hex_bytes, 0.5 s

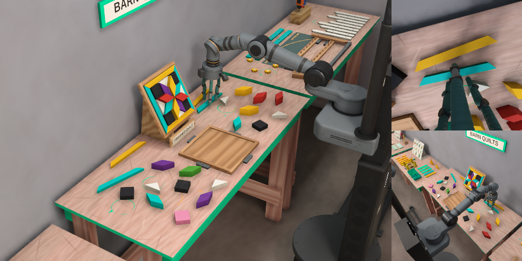R 72 1349 2309, -5 100 3, 5 -2 100, 50. Base. Camera 1377, 0 55 83, 100 0 0

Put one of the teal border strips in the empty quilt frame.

7FB7FE837800800800C3B800800800
